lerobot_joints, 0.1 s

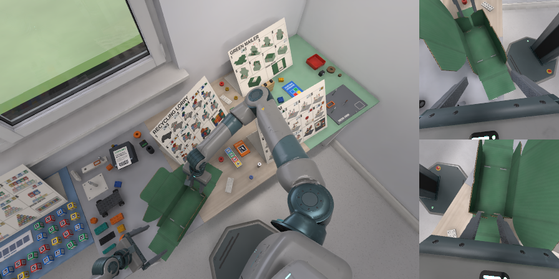R joints 71 48 -102 118 72 -59 -18, 475 -170 86, -1 27 -96, 100 0 -1, 48. L joints 77 46 -110 106 101 -43 -57, 500 133 94, -14 -51 -85, -97 26 0, 128. Torso joints 735. Base. Camera 211 -48 1197, 29 -31 -91, -84 -54 -8
{"right_j1.pos": 71.3, "right_j2.pos": 48.4, "right_j3.pos": -102.1, "right_j4.pos": 117.7, "right_j5.pos": 71.6, "right_j6.pos": -58.5, "right_j7.pos": -17.9, "right_grip.pos": 37, "left_j1.pos": 76.9, "left_j2.pos": 45.9, "left_j3.pos": -110.0, "left_j4.pos": 105.6, "left_j5.pos": 101.4, "left_j6.pos": -42.8, "left_j7.pos": -57.5, "left_grip.pos": 100, "t1.pos": 735.1, "forward.pos": 0.0, "left.pos": 0.0, "turn_left.pos": 0.0}

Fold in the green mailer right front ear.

{"right_j1.pos": 71.0, "right_j2.pos": 48.0, "right_j3.pos": -102.3, "right_j4.pos": 117.0, "right_j5.pos": 71.7, "right_j6.pos": -58.6, "right_j7.pos": -18.0, "right_grip.pos": 37, "left_j1.pos": 76.9, "left_j2.pos": 45.7, "left_j3.pos": -109.9, "left_j4.pos": 105.3, "left_j5.pos": 101.6, "left_j6.pos": -42.9, "left_j7.pos": -57.6, "left_grip.pos": 100, "t1.pos": 734.6, "forward.pos": -0.1, "left.pos": 0.0, "turn_left.pos": 0.0}
